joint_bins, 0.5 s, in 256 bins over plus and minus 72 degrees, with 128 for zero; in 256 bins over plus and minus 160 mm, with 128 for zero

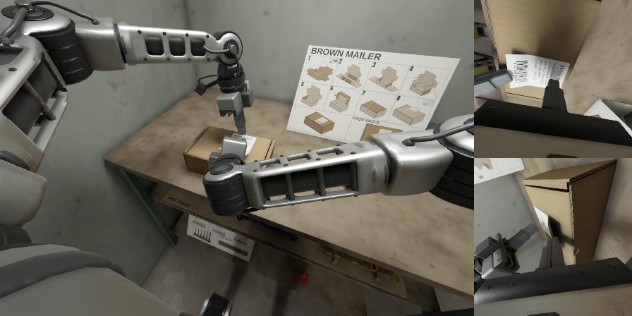R joints 88 -8 -106 104 -158 84 24, 419 173 104, 82 33 -47, -50 -1 -87, 0. L joints 105 41 -109 85 -69 75 -48, 510 182 114, 1 -21 -98, 100 3 0, 0. Torso joints 381. Base. Head 23 45. Camera 115 32 417, 66 28 -70, 39 -92 0

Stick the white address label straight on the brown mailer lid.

127 128 128 127 128 128 128 28 123 128 126 128 125 123 128 0 130 128 128 128 128 128
